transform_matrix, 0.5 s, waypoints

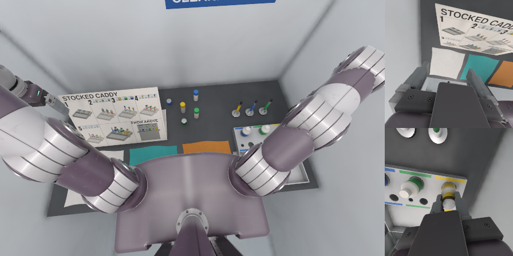R 305 -513 100, 0 1 -100, 34 -94 -1, 30. L 337 463 342, 0 0 -100, 0 -100 0, 94. Base. Head -6 66. Camera 1 -6 855, 40 -4 -91, -10 -100 0
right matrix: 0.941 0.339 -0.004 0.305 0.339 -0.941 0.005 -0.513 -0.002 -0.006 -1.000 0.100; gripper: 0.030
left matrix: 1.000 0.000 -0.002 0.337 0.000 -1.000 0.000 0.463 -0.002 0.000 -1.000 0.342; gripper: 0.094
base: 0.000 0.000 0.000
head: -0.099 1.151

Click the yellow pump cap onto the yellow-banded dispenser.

right matrix: 0.941 0.339 -0.004 0.305 0.339 -0.941 0.006 -0.513 -0.002 -0.007 -1.000 0.093; gripper: 0.018
left matrix: 1.000 0.000 -0.001 0.336 0.000 -1.000 -0.002 0.464 -0.001 0.002 -1.000 0.342
